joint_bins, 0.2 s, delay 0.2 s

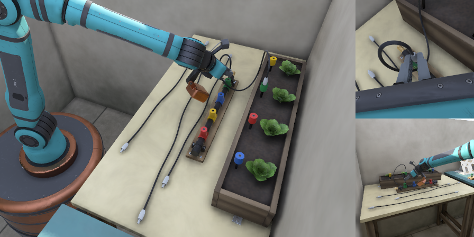R joints -8 8 103 51 37 110, 834 209 108, 55 54 -64, 70 -71 0, 12. Camera 843 -642 762, -15 66 -74, 97 23 0

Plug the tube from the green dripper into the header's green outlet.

128 129 130 131 126 124 0
